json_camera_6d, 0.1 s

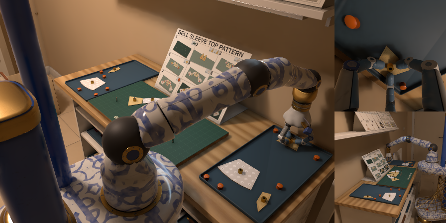R 454 111 1076, 0 84 55, -86 -28 43, 27, tips 0 -22 132, 19 11 132, -19 11 132. Base. Camera 693, 0 -83 -55
{"arm": {"position": [0.454, 0.111, 1.076], "rotation": [-0.514, 0.471, -0.717, -0.858, -0.278, 0.432], "gripper": 0.027, "thumb": [0.000, -0.022, 0.132], "index": [0.019, 0.011, 0.132], "middle": [-0.019, 0.011, 0.132]}, "base": [0.000, 0.000, 0.000]}

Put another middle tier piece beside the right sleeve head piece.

{"arm": {"position": [0.454, 0.111, 1.076], "rotation": [-0.514, 0.472, -0.716, -0.858, -0.278, 0.433], "gripper": 0.024, "thumb": [0.000, -0.019, 0.132], "index": [0.017, 0.010, 0.132], "middle": [-0.017, 0.010, 0.132]}, "base": [0.000, 0.000, 0.000]}
